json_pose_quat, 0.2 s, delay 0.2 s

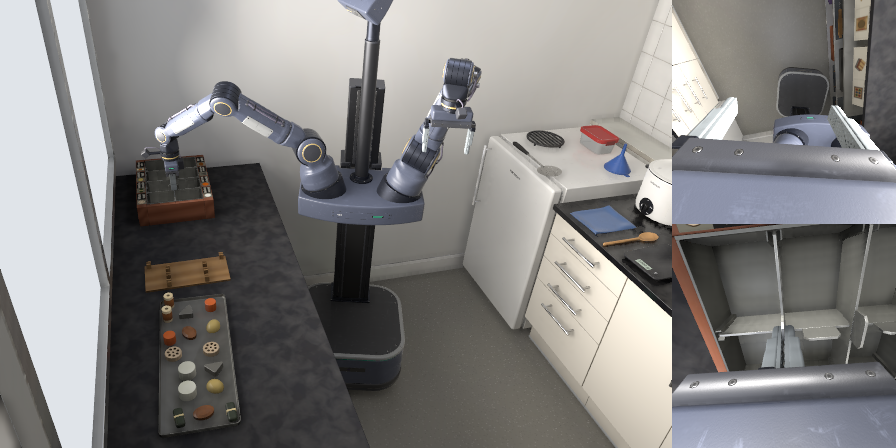R 23 -717 99, 0 0 -100, -95 -31 0, 2. L 428 208 517, 0 0 -100, 0 -100 0, 110. Base. Camera 1940 -110 1248, -83 1 -56, -2 100 5
{"right": {"position": [0.023, -0.717, 0.099], "rotation": [0.001, 0.808, -0.589, 0.001], "gripper": 0.002}, "left": {"position": [0.428, 0.208, 0.517], "rotation": [0.001, -1.000, 0.000, 0.001], "gripper": 0.110}, "base": [0.000, 0.000, 0.000]}

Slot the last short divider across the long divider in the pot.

{"right": {"rotation": [0.000, 0.808, -0.589, 0.000], "gripper": 0.014}, "left": {"rotation": [0.000, -1.000, 0.000, 0.000]}}
